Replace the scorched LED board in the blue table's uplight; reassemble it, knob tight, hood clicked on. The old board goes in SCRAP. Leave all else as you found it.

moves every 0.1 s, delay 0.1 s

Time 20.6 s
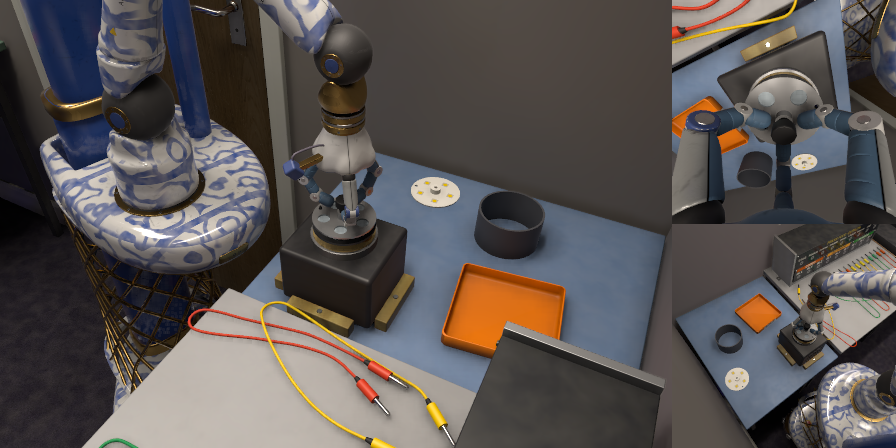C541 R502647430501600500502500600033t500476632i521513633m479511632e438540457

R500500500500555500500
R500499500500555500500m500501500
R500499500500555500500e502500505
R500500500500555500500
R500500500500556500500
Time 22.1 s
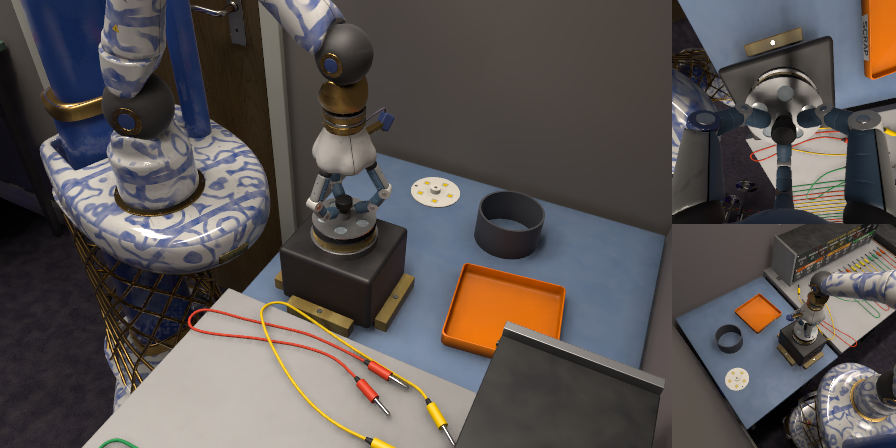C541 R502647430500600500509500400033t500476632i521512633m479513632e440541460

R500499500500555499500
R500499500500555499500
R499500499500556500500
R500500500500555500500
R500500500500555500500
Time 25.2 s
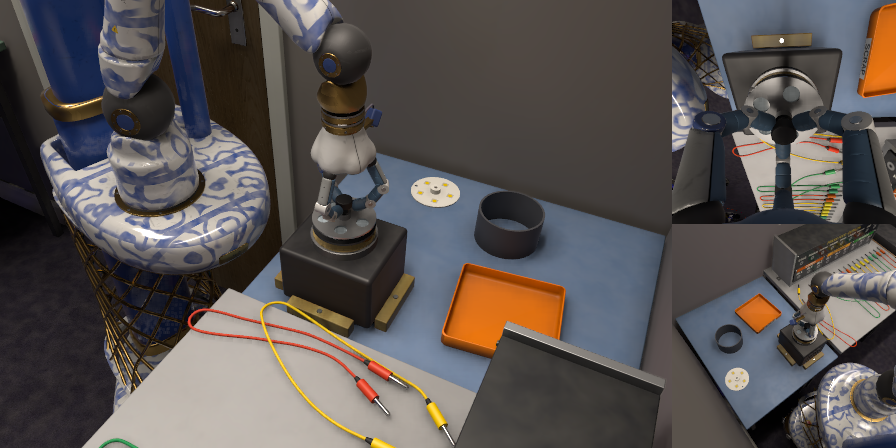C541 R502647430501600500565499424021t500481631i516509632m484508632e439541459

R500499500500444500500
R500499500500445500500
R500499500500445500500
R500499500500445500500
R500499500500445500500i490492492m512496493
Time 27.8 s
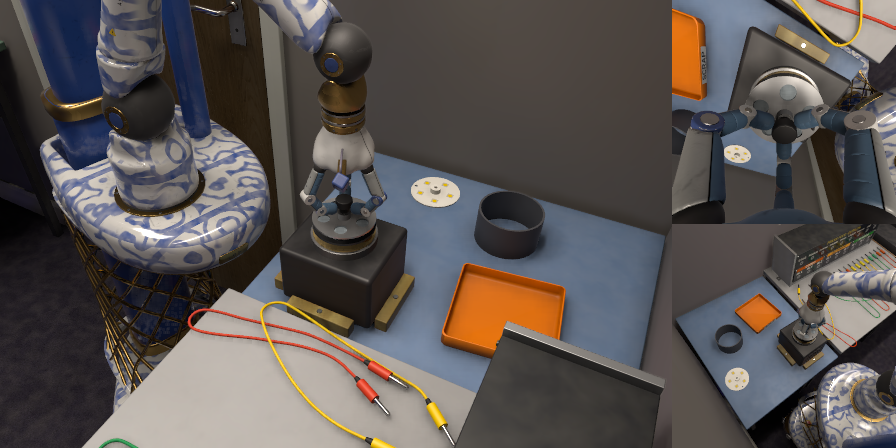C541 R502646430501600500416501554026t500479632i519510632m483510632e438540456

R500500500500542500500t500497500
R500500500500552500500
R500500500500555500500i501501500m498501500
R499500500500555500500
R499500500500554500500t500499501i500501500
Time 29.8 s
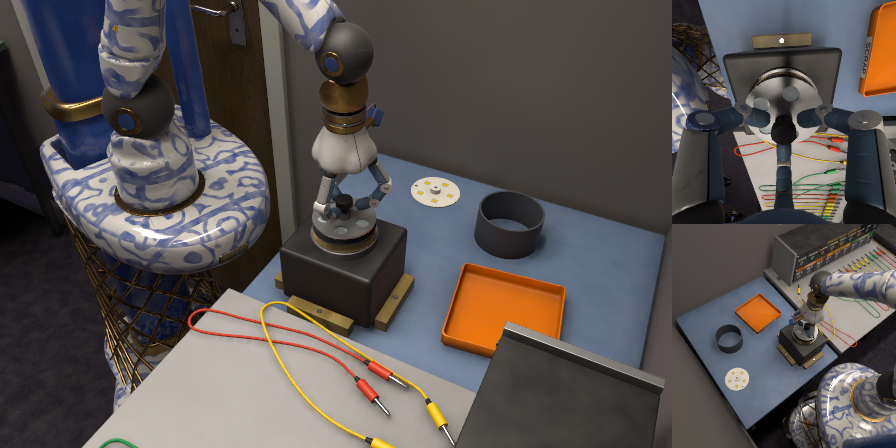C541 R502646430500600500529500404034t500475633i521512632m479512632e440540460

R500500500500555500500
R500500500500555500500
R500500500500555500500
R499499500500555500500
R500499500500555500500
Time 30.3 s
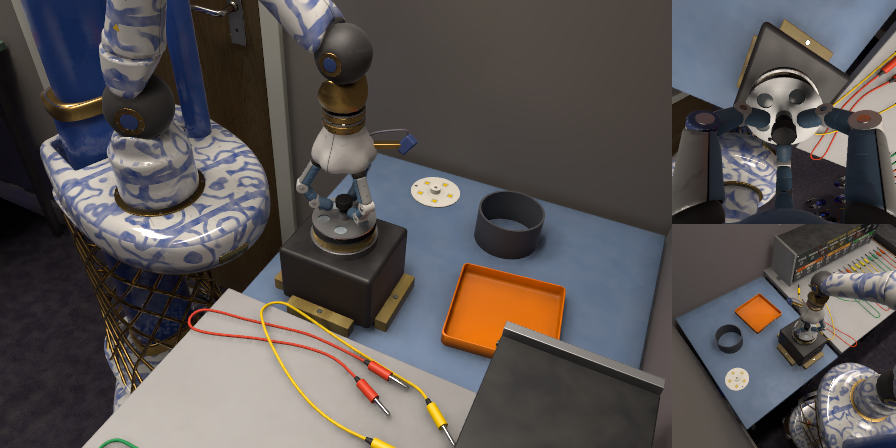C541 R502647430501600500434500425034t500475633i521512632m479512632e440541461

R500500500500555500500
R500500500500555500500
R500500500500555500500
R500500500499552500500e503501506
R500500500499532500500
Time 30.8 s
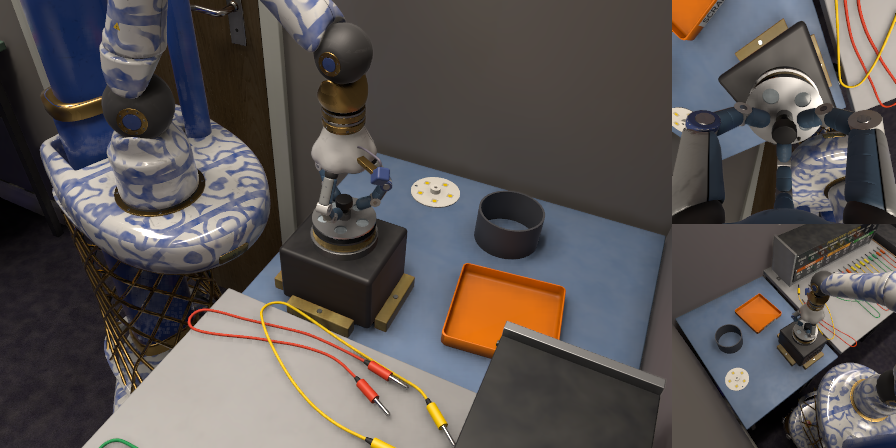C541 R502646430501600500401501515034t500475633i521512632m479512632e441541463

R500500500500512500500
hold
hold
Rt500503500i498499500m502499500
R500499500500499500500t500506500i496498500m504498500
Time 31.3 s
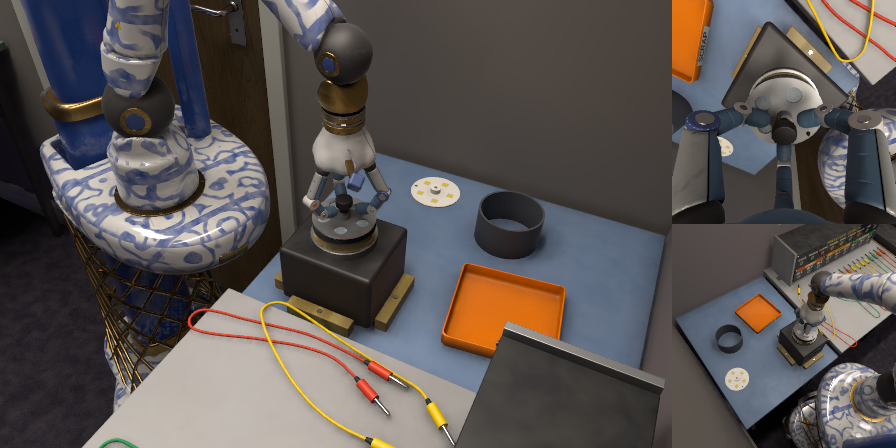C541 R502647430501600500406501534033t500475633i521512632m479512632e441541464

Ri496498500
R500500500500496500500t500504500i496498500m504498500
R500500500500478500500t500503500i496498500m504497500
R499500500500458500500t500499500i499499500m501499500
R499500500500447500500t500502498i495497497m505497497
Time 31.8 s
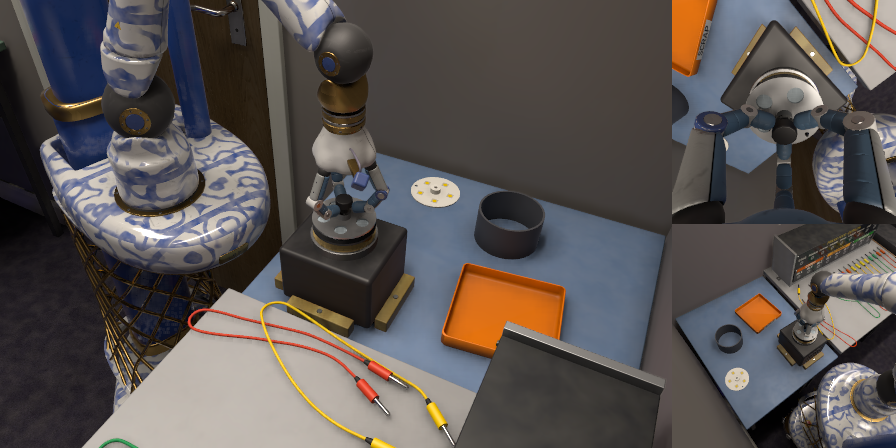C541 R502646430501600500401501513023t500481633i517510633m482510633e441541463

R500500500500445500500t500506495i491494493m510495493
R500500500500445500500t500509494i488493491m512494491
R500500500500444500500i489493492
R500499500500445500500t500507496m511495493
R500499500500445500500i490494493
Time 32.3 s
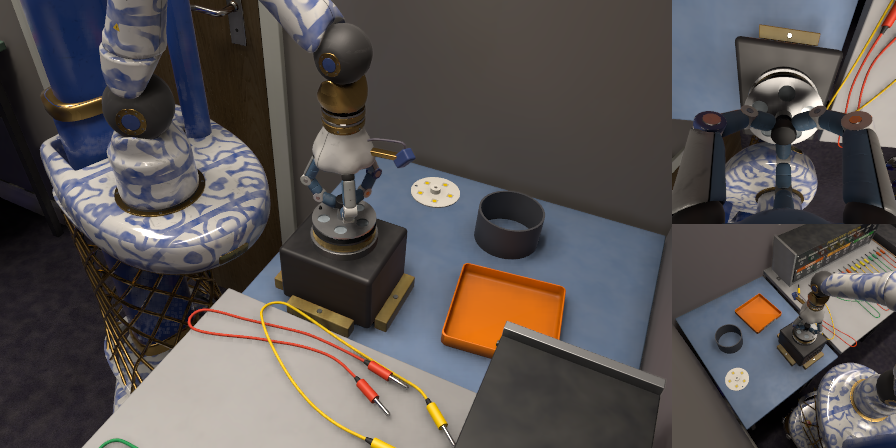C541 R502647430501600500436500423021t500481631i516509631m483509631e440541461

R500499500500445500500
R500499500500445500500
R500499500500444500500
R500499500500445500500
R500499500500445500500
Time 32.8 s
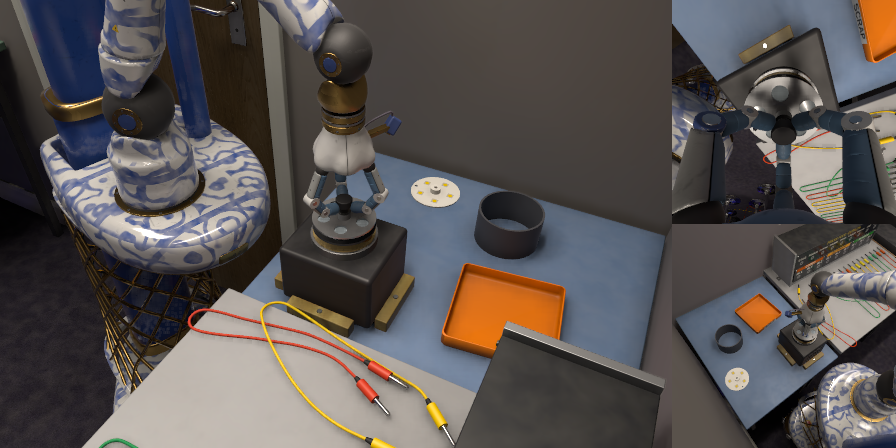C541 R502647430501600500532499405021t500481631i516509631m484509631e439540460

R500499500500445500500
R500499500500445501500
R500499500500445501500
R500499499500446500500
R500499499500445500500
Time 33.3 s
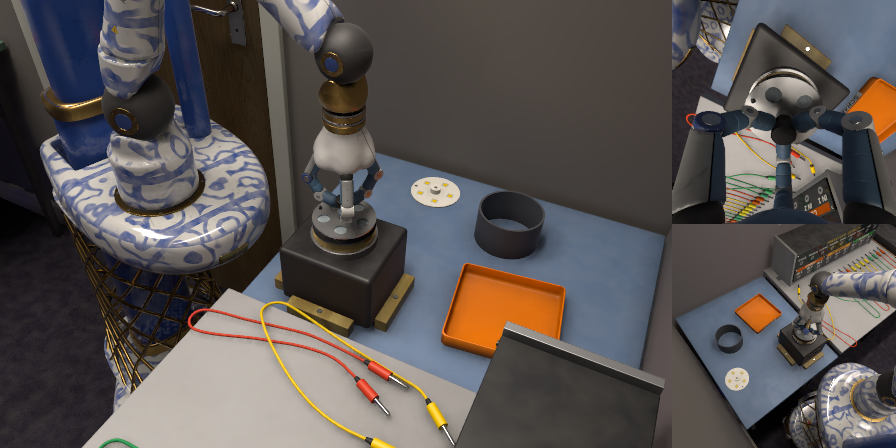C541 R502646430500600500597500476021t500481631i516509631m484509631e439540459

R500499500500444500500
R500499500500445500500
R500499500500445500500
R500499500500446500500
R500499500500446500500e501500502
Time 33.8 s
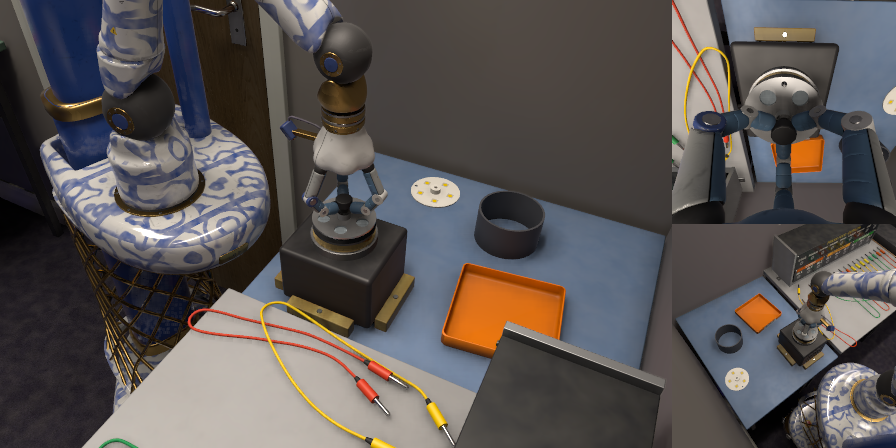C541 R502646430501600500572500569021t500481631i516509631m484509631e438540458

R500499500500444500500
R500498500500444500500
R500498499500445500500
R500498500500445500500
R500498500500445500500
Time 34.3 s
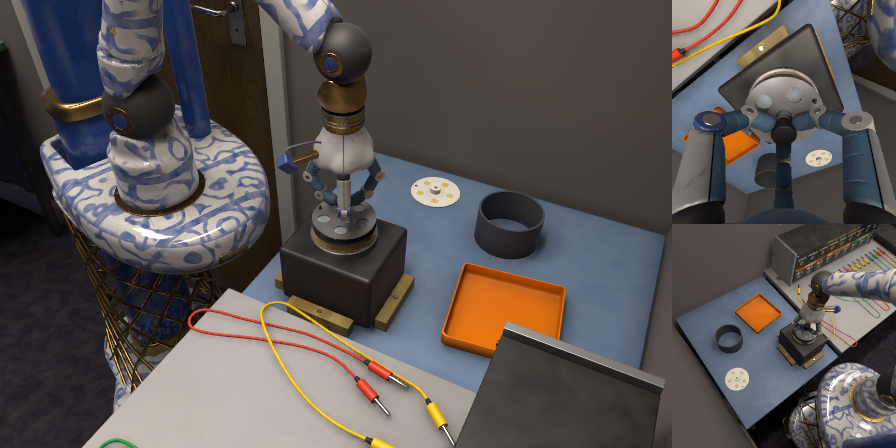C541 R501646430501600500479500598021t500481631i516509631m484509632e438540457

R500498500500445500500
R500497500500449500500
R500497500500468500500
R500498500500487500500
hold
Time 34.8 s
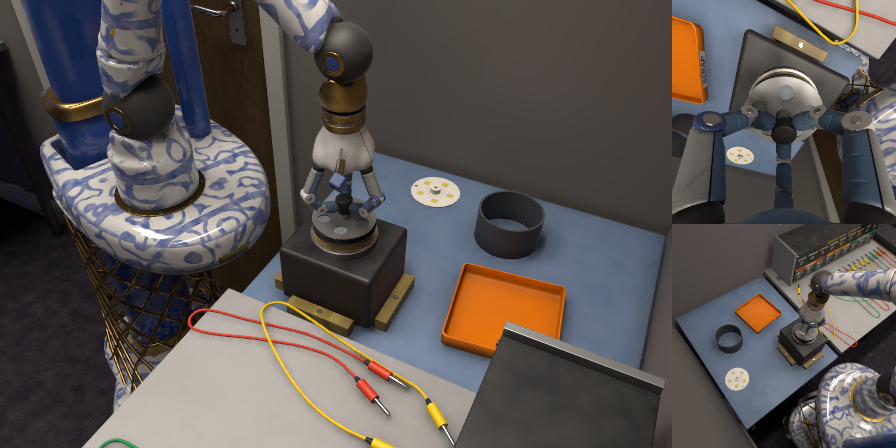C541 R501646430500600500416500554021t500481632i516509632m484509632e438540457

hold
R500498500500501500500t500505497i492494495m509496495
R500499500t500502499i497498498m503498498
Rt500499500i500501500m499500500
R500500500t500499500i501501500m499501500
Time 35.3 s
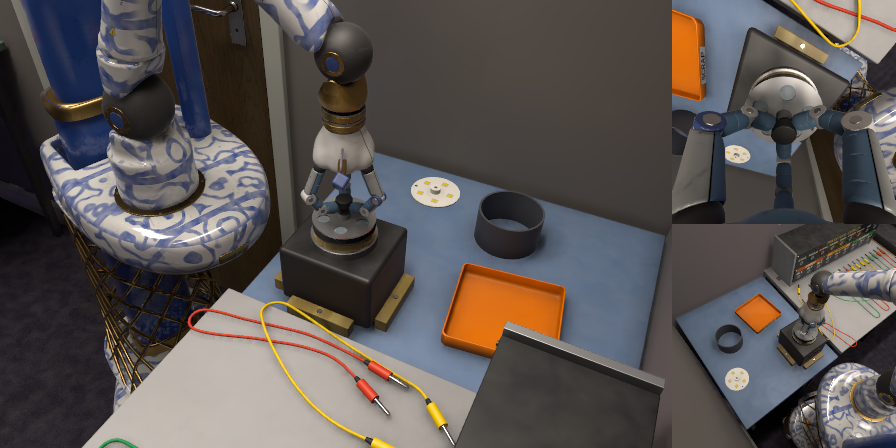C541 R502646430500600500416500554024t500480632i517510632m482510632e438540457

Rt500498500i501501500m499501500
R500500500500504500500t500498499i502501499m498501499
R500500500500523500500t500496499i503501499m497501499
R500500500500543500500t500497500
R500500500500552500500i502501500m498501500
R500500500500554500500t500499501i501501501m499501501
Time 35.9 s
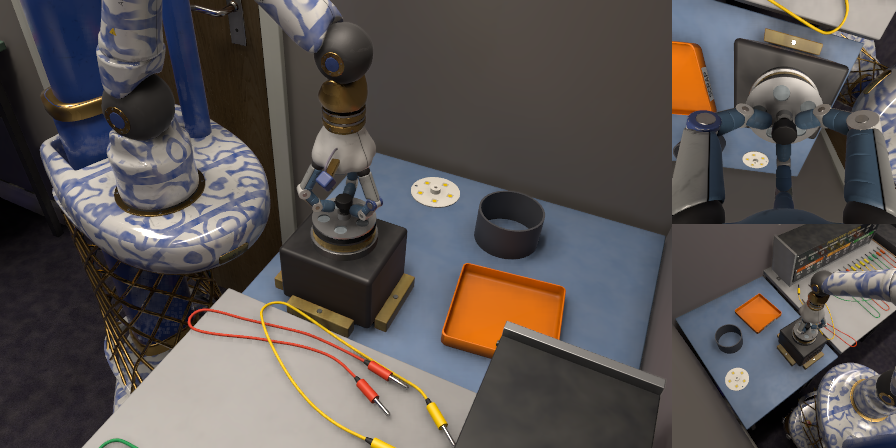C541 R502646429501600500445500583031t500476631i520511631m479511631e438540457

R500500500500555500500i501501501
R500500500500555500500
R500499500500556500500
R500499500500556500500
R500500500500555500500
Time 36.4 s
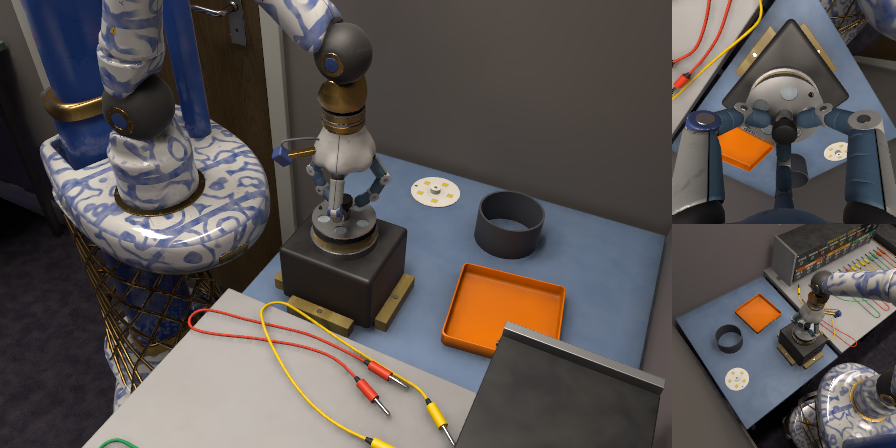C541 R502646430501600500542500591033t500475632i521512632m479512632e438540458

R500500500500554500500
R500500500500555500500
R500500500500555500500
R500500500500556500500
R500500500500555500500
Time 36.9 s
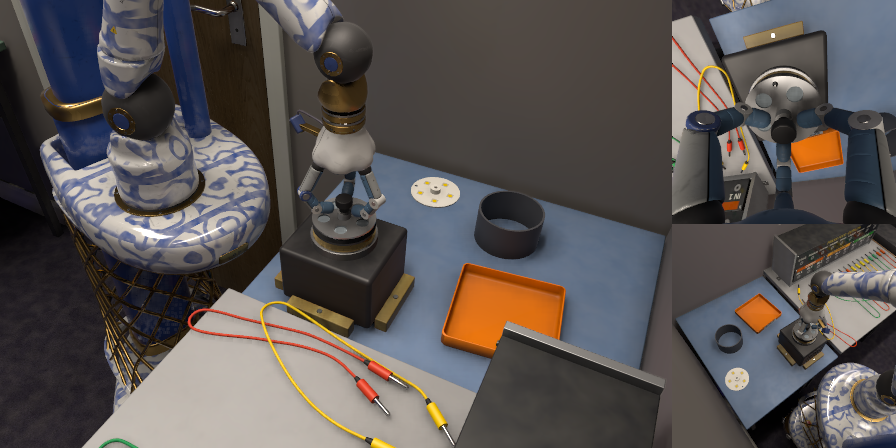C541 R502646430501600500599499514033t500475632i521512632m479512632e439540459

R499499500500555500500
R500499500500555500500
R500500500500555500500
R500500500500554500500e502500505
R500500500500555499500
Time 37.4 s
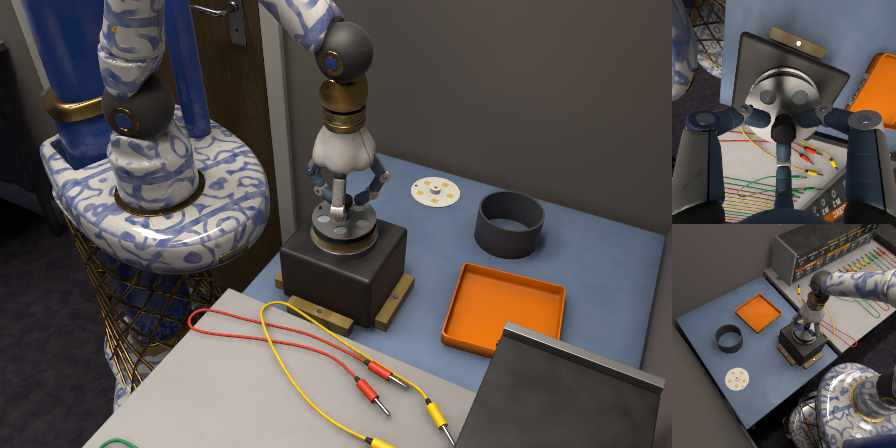C541 R502646430500600500564500423033t500475632i521512632m479512632e440540460

R500499500500556499500
R500500500500556500500
R500500500500555500500
R500500500500555500500
R499499500500555500500
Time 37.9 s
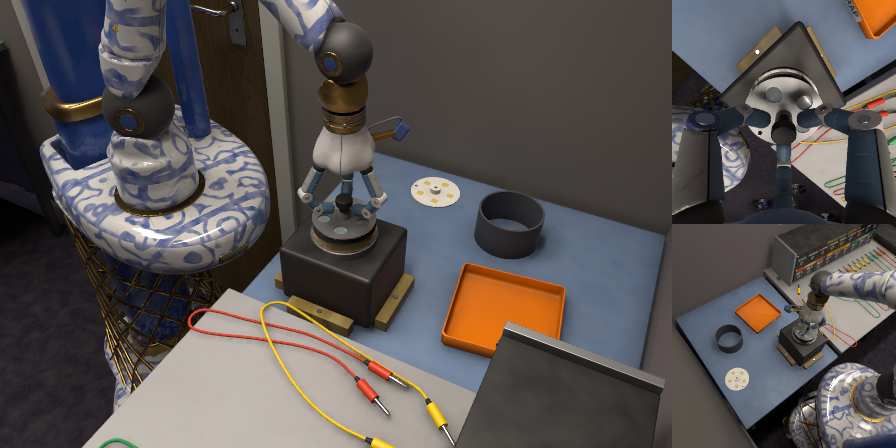C541 R502646430501600500469500405033t500475632i521512632m479512632e440541461

R500499500500554500500
R500500500500555500500
R500500500500556500500
R500500500500555500500
R500500500499555500500
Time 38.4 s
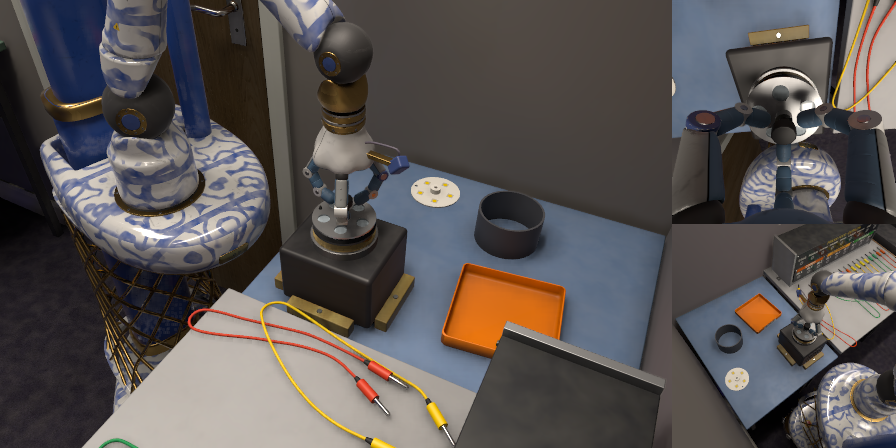C541 R502646430501600500403501476033t500475632i521512632m479512632e441541462

R500500500499552500500
R500500500500533500500
hold
hold
hold
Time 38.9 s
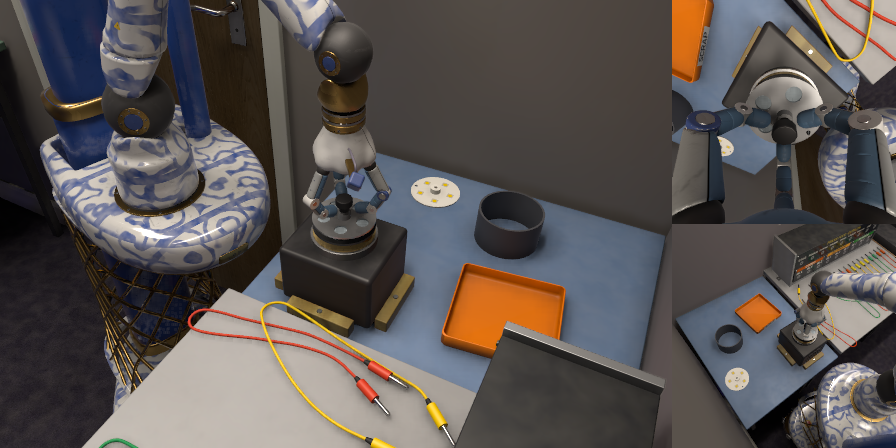C541 R502646430501600500406501535033t500475632i521512632m479512632e441541463

Rt500505500i496498500m504498500
hold
Rt500505500i496498500m504498500
R499499500500496500500t500503500i496498500m504498500
R500499500500477500500t500503500i500501500m500501500
R500500500500457500500t500501498i496498497m504498497
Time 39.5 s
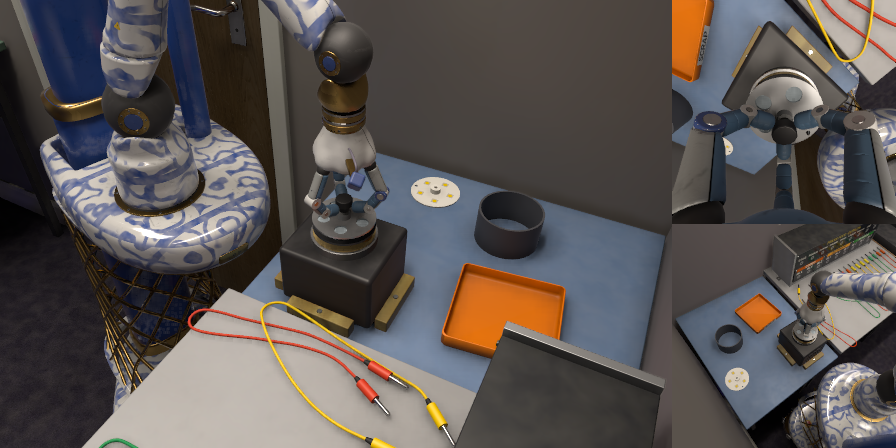C541 R502646430501600500404501529024t500480633i517510633m482510633e441541463

R500500500500447500500t500504496i491495494m509495494
R499500500500445500500t500507494i488492491m513493491
R500499500500445500500t500507496i489493493
R500499500500445500500m512495493
R500499500500444500500
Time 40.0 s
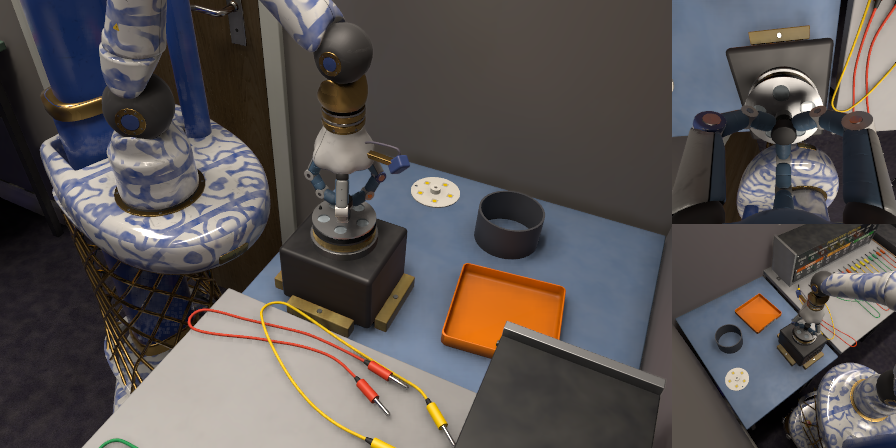C541 R502646430501600500422500438021t500481631i516509631m483509631e440541461

R500499500500445500500
R500499500500446500500
R500499500500445500500e500500501
R500499500500444500500
R500499500500444500500
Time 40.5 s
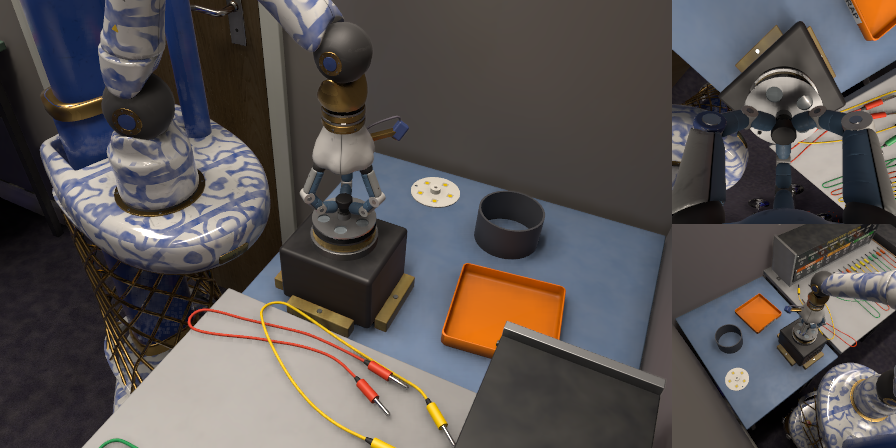C541 R502646430501600499511499401021t500481631i516509631m483509632e440540461

R500499500500445501500
R500499500500445501500
R500499500500446500500
R500499500500445500500
R500499500500444500500
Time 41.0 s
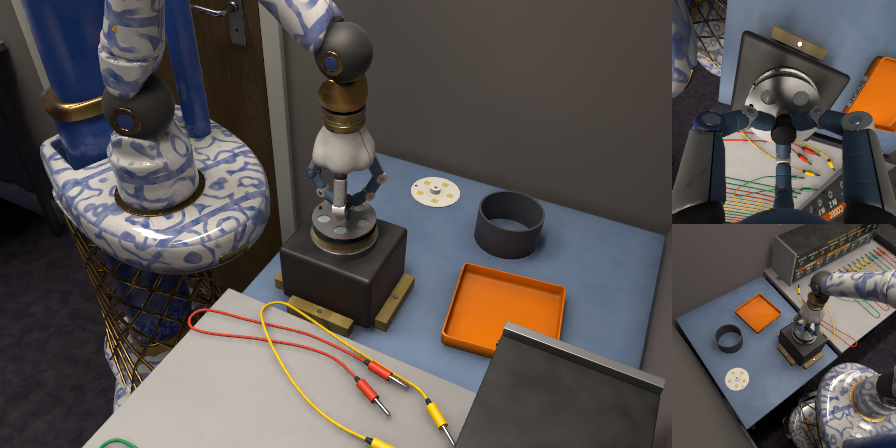C541 R502646430501600499590499457021t500481631i516509631m483509632e439540459

R500499500500445500500
R500499500500445500500
R500499500500444501500
R500499500500444501500
R500499500500445500500
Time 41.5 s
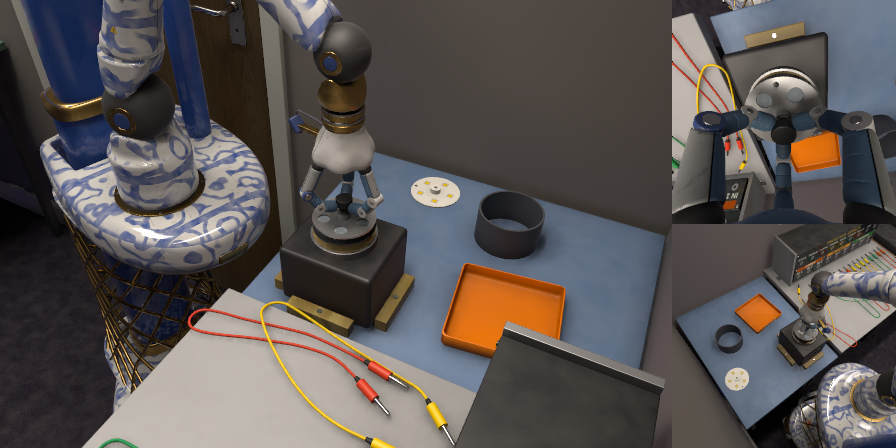C541 R502646430500600500584500554021t500481631i516509631m484509632e439540458

R500499500500445500500
R500499500500445500500
R500498500500445500500
R500498500500445500500
R500498500500445500500
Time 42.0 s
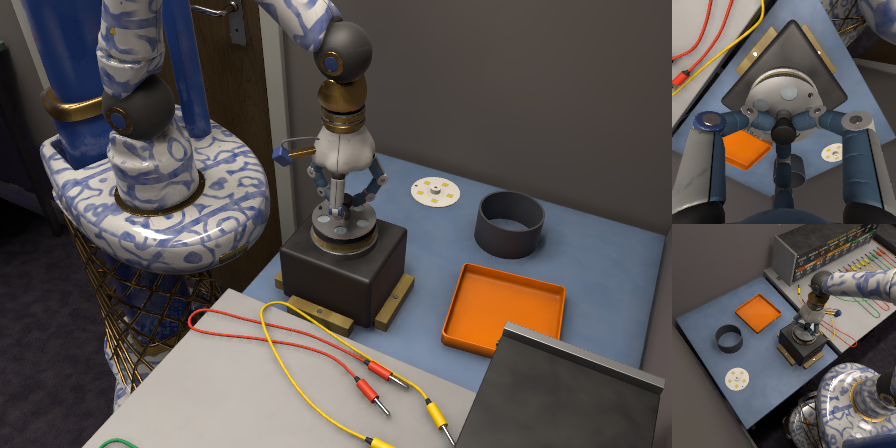C541 R501646430501600500499500600021t500481631i516509632m484509632e438540457

R500498500500445500500
R500498500500445500500
R500498500500448500500
R500498500500466500500
hold
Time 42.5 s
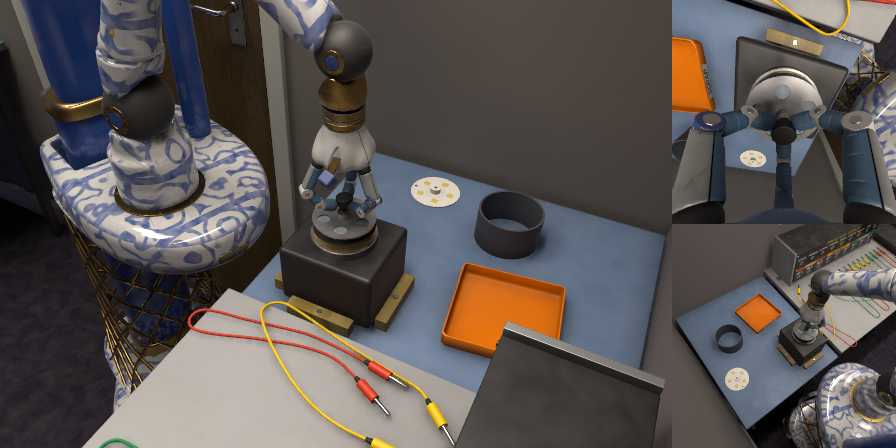C541 R502645430501600500418501557021t500481631i516509632m484509632e437540456

hold
hold
R501491503500502500500
R505483510500505500500
R513484525500512500500
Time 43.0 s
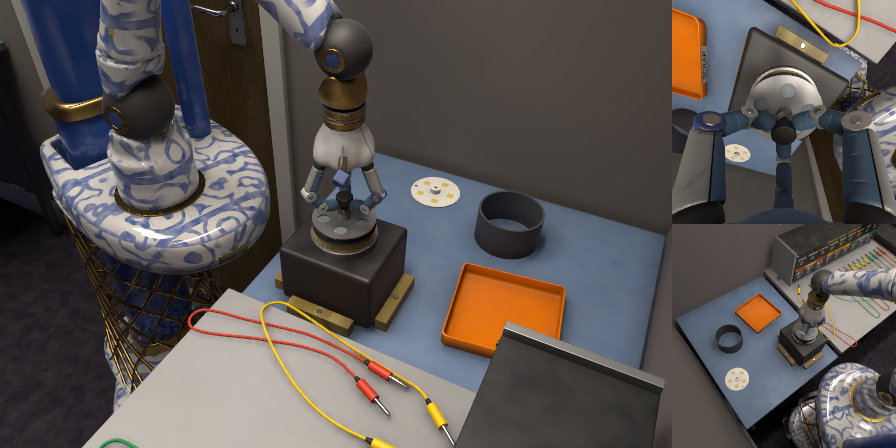C541 R502643431501600500416501555021t500481631i516509632m484509632e436540457

R521491539500518500500
R526496547500521500500e512502510
R526500549500521500500
R525509548500521500500
R523519544501521500500i490493493m511494492
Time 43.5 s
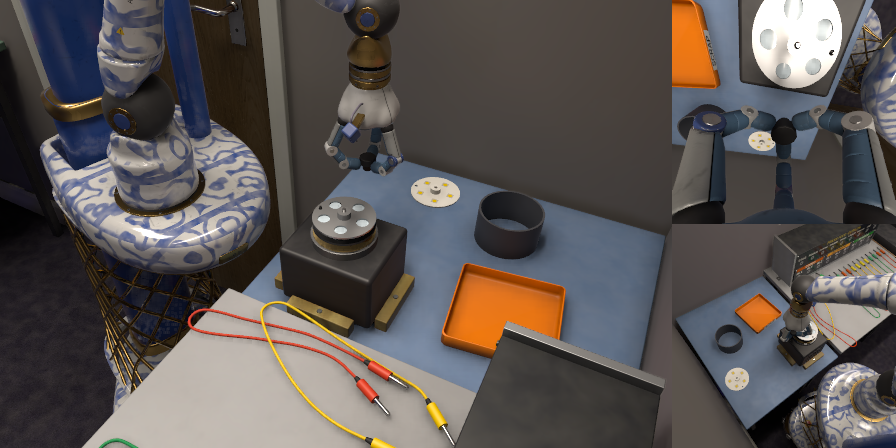C541 R513640452500600499439501579021t500481631i516509632m484509632e443541462

R519533536501521499500
R514544526500521499500
R508551516500521499500
R504554510501521499500
R501555504501521499500
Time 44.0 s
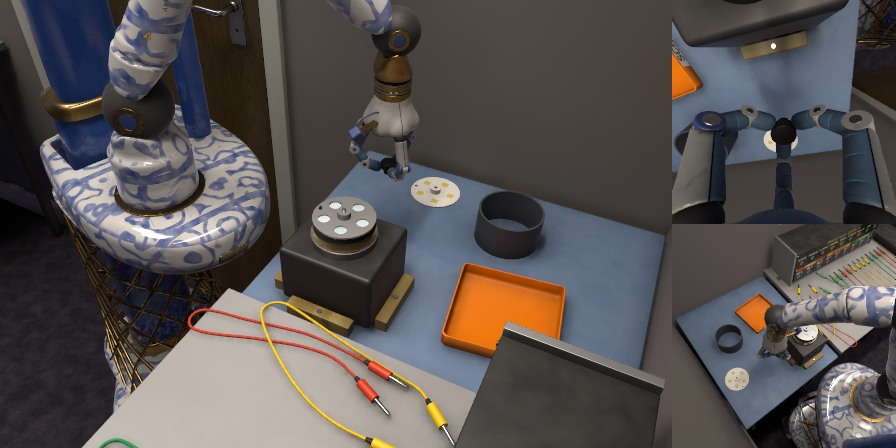C541 R521661468500600499473501596021t500481631i517508632m484509631e460548464

R500555500500520499500
R500550499500515499500
R499541499500509499500
R499528499500504500500
R499517499
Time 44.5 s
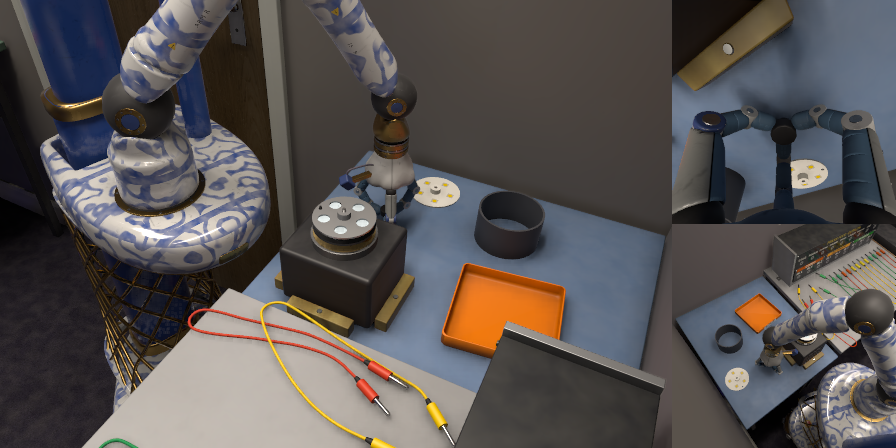C541 R522687468500600500499500600021t500481631i517508632m484509631e475559466

R500507499i489494493m510494494
R499501500500500499500
Re499499505
hold
hold
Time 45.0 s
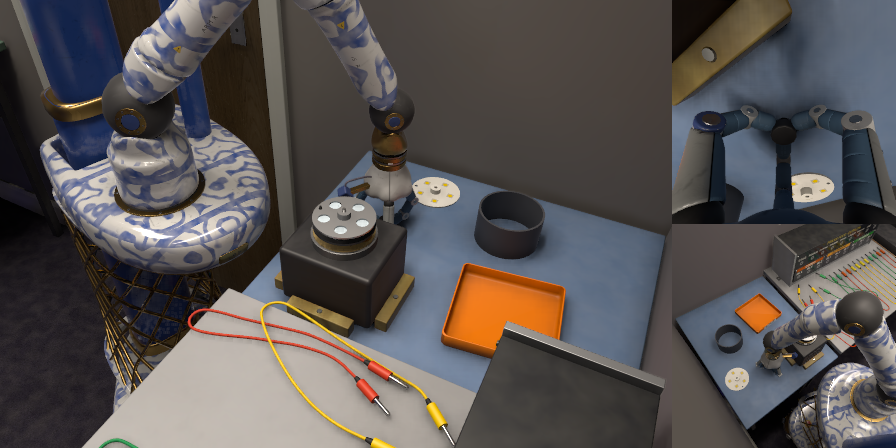C541 R521689468501600500500500600021t500481631i516508632m484509631e476560467

R500500499
R500502500
R500504500
R500499500
hold
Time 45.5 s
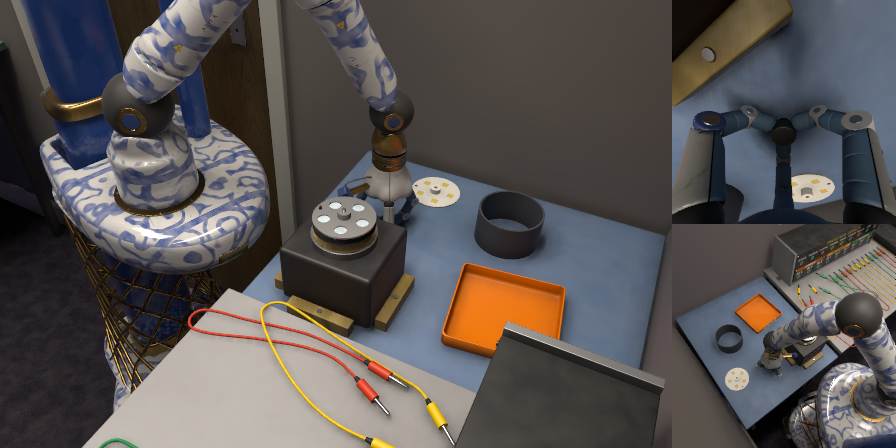C541 R521690468501600500500500600021t500481631i516508631m484508631e476560467

hold
R500500500
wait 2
Rt500505497i493496496m507496496
Rt500501499i498499499m502499499
Rt500499500i501500500m499500500
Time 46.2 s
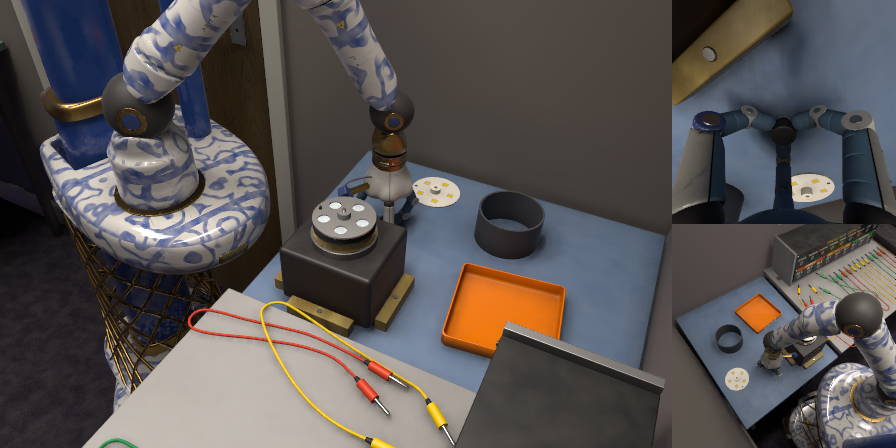C541 R522689468501600500500500600022t500480631i517509632m483509632e476560467

Rt500499500i501501500m499501500
Rt500498500i501501500m499501500
Rt500498500i501501500m499501500
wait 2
R500497500i501501500m499501500
R500487500
R500474500500502500500t500499501i501501501
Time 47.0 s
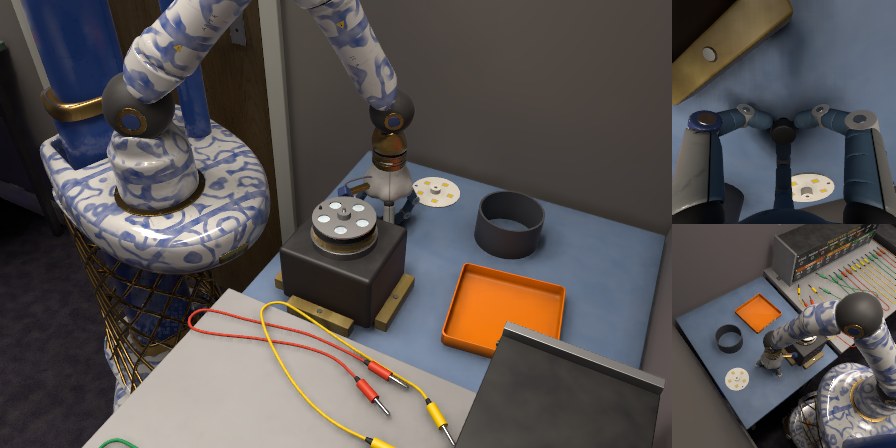C541 R522689468501600500500500600028t500478632i519510632m481510632e474558467

R500459500500507500500i501501501
R500449500500512500500m499501501
R499445498500517500500
R498444494500521501500
R495445489500522501500
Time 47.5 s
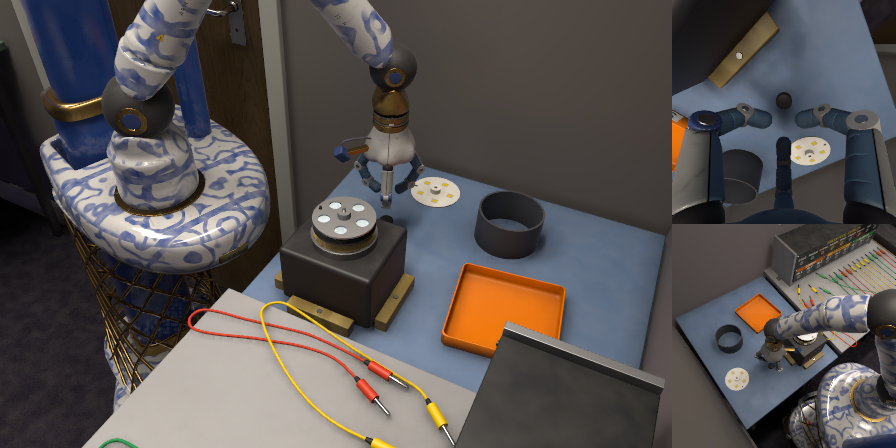C541 R521664468502600500520500598030t500477632i520511633m480511633e458547467

R491449482500522501500
R485457473500523500500
R480467463500523500500
R476481455500522501500
R475493452500522501500
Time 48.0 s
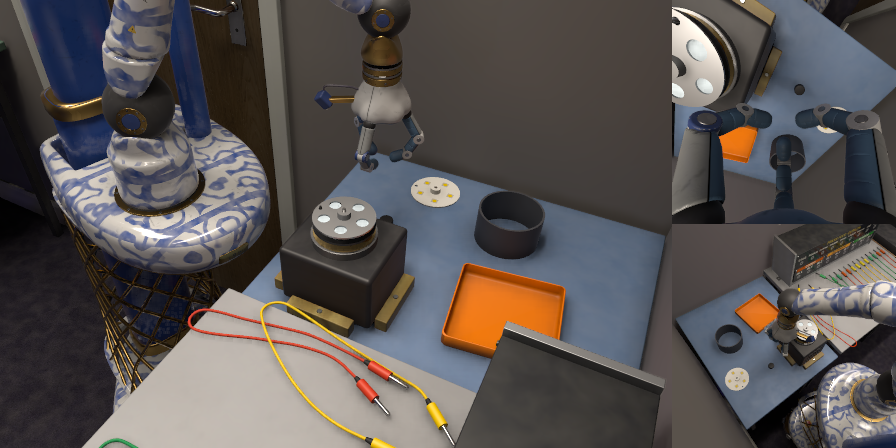C541 R514642454502600500557499582030t500477633i520511633m480511633e441541464

R474499451500522501500
R475501454500521501500
R481505464500518501500
R488506476499513500500
R494504489499506500500
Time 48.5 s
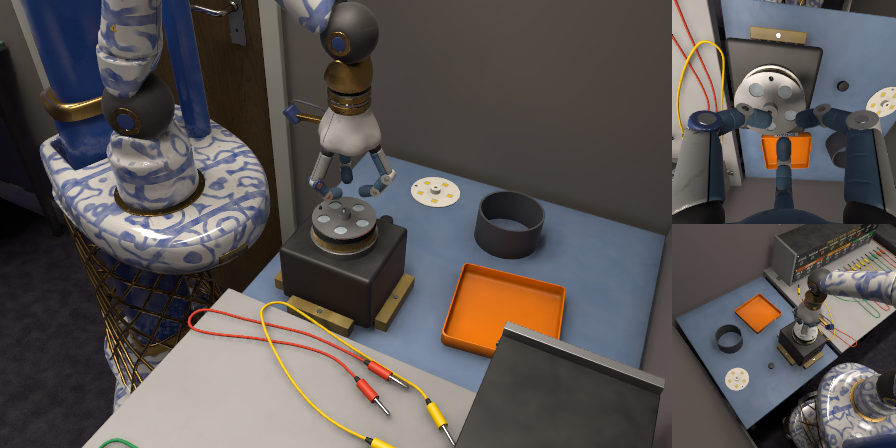C541 R502642431501600500583499556030t500477633i520511633m480511633e437540460

hold
hold
R501508500
R500516499
R500517499
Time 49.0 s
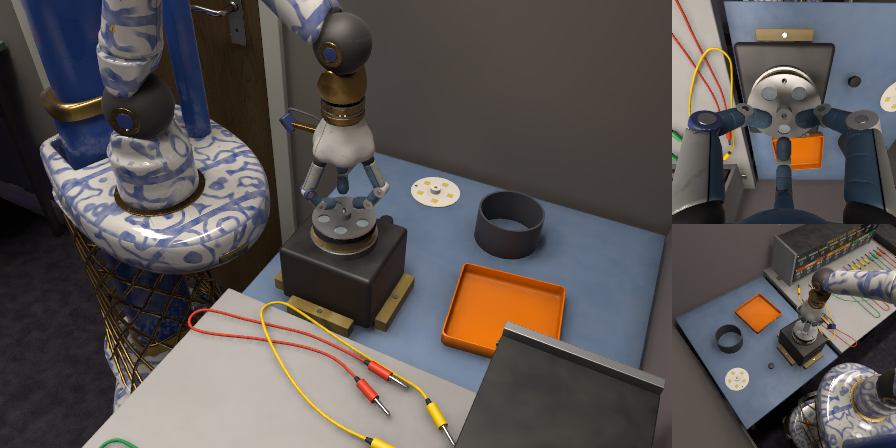C541 R502645430501600500585500553030t500477633i520511633m480512633e439540460

R500513500
R499507501
hold
hold
hold
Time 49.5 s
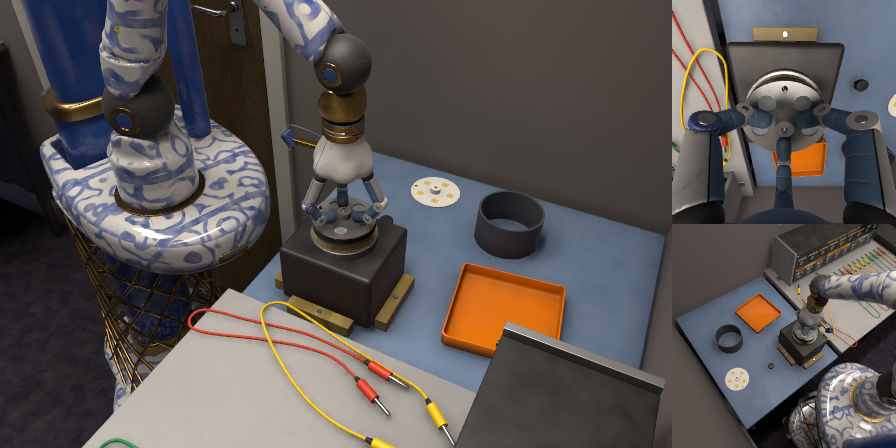C541 R501650430501600500584500554030t500477633i520511633m480512633e441541459

R500500499
R500502499
R500505500
hold
R500499500
Ri501501501
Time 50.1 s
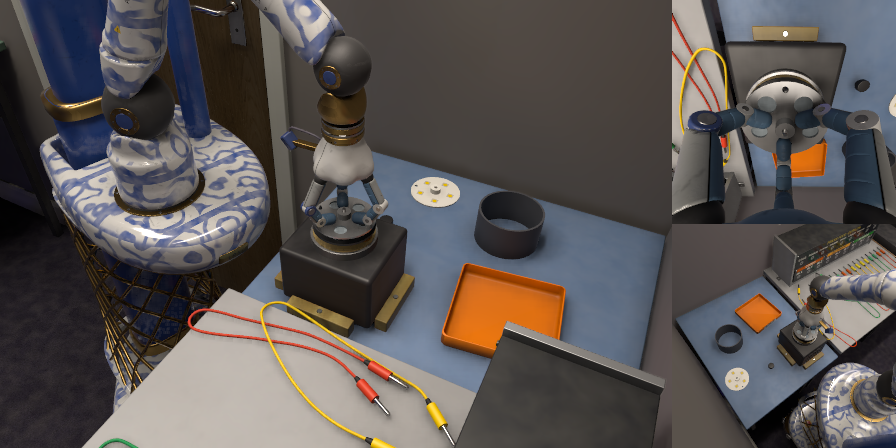C541 R501651429501600500584500554030t500477632i520511632m480511632e442541459

hold
R500500500
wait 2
Rt500503500i497499500m503499500
Rt500505500i495498500m505498500
Rt500505500m505497500
R500499500t500504500i496497500m504497500
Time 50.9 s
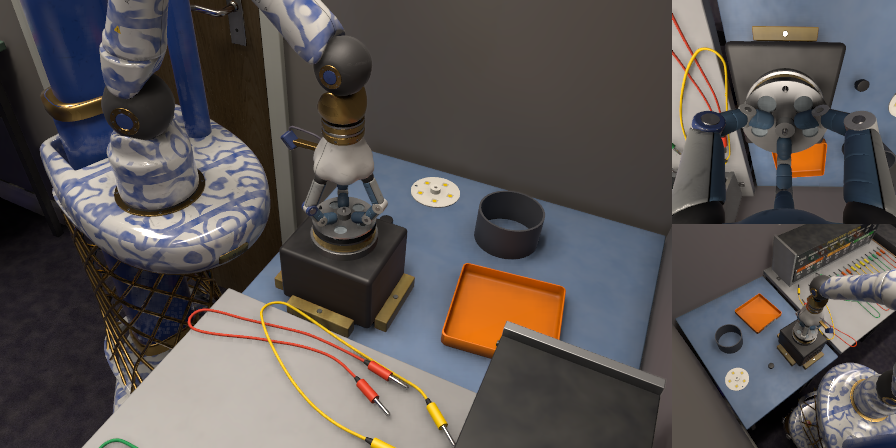C541 R501651429501600500584500554022t500481632i516510633m484510633e442541459

Rt500503500i496497500m504497500
Rt500503500i496497500m505497500
Rt500500499i498499498m502499498
Rt500502498i495498496m504498496
Rt500504496i493496494m507496494
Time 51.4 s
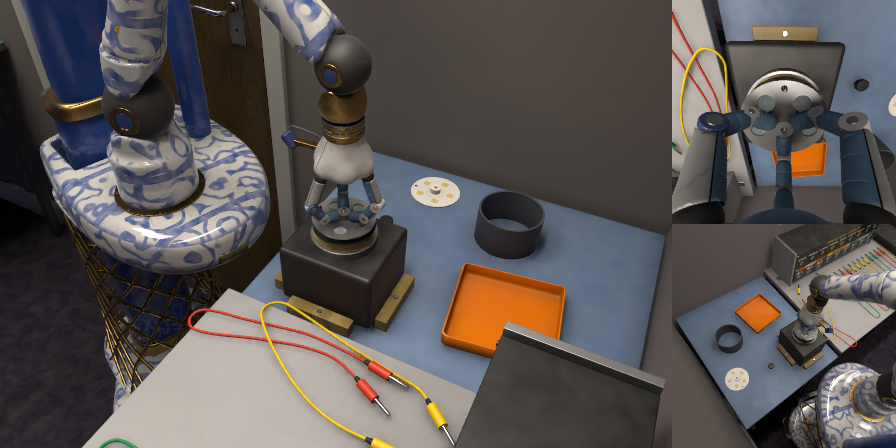C541 R502650429501600500584500554018t500482632i515508633m486508633e442541459

hold
Rt500504498
hold
hold
Rt500503498
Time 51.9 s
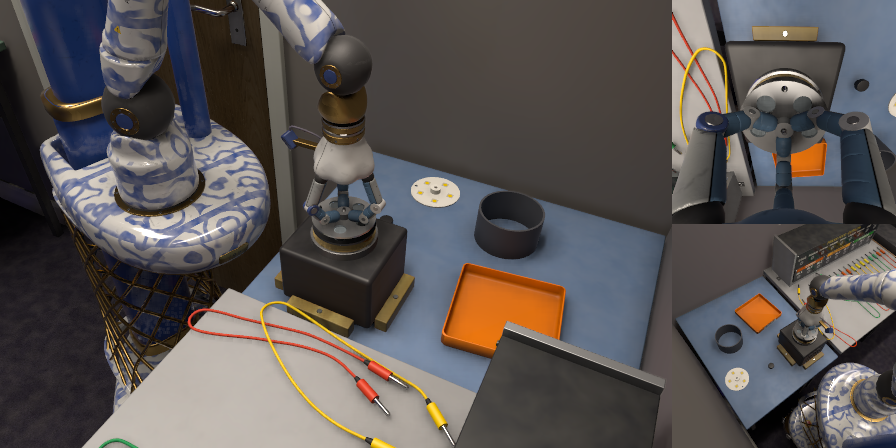C541 R502650429501600500584500554017t500483632i514508632m486508632e442541459

hold
hold
hold
R500498500
R500496500500499500500
R500494500
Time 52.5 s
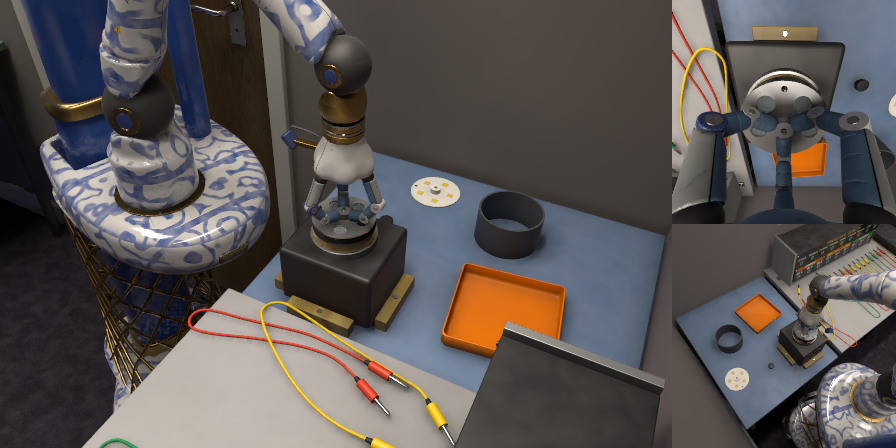C541 R502650429501600500584500554017t500483632i514508632m486507632e441541459

R499494500
R500494500
R500494500
R500494500
R500494500
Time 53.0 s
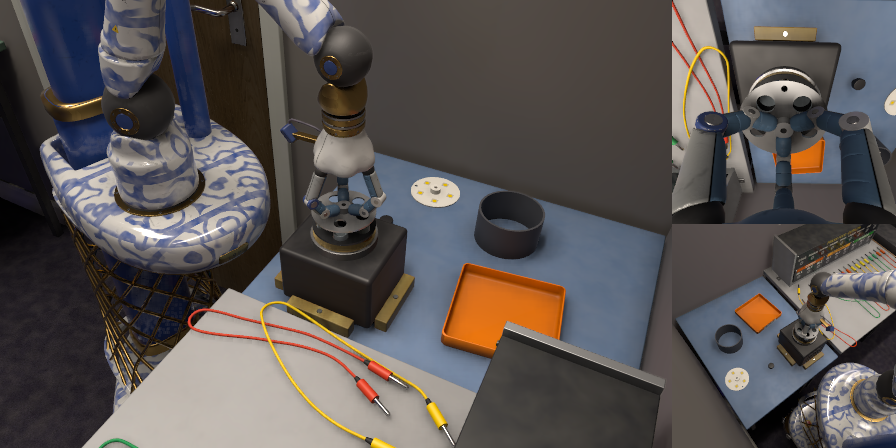C541 R502647430501600500584500554017t500483632i514508632m486507632e439540459

R500495500
hold
hold
R501493504
R503486511
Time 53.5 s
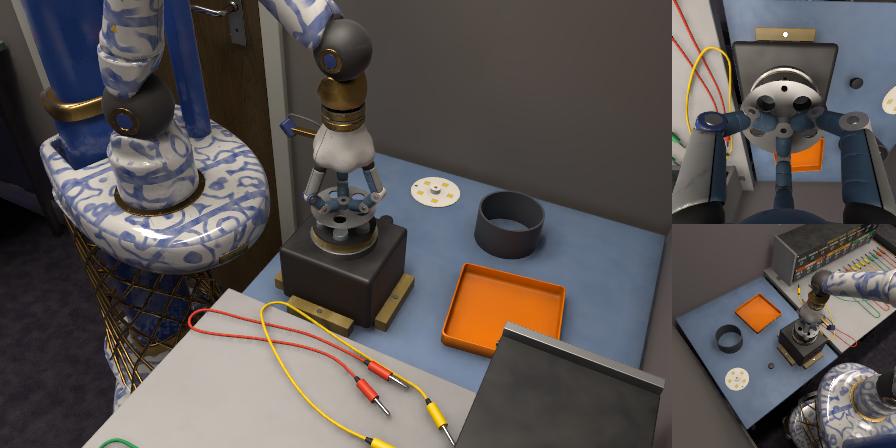C541 R502645430501600500584500554017t500483632i514508632m486507632e438540460

R506487527
R510492542
R511496550
R512499551
R512500551
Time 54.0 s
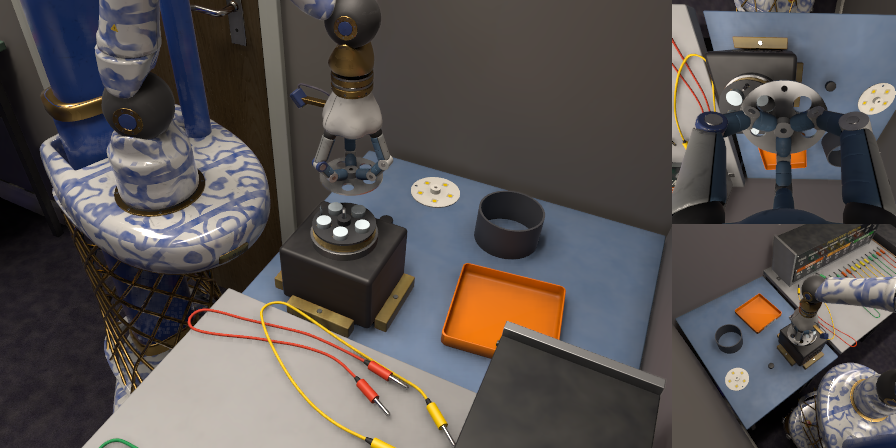C541 R506640449501600499584500554017t500483632i514508632m486507632e436539464

R512500551
R512500552
R512501552
R512505551
R511510550
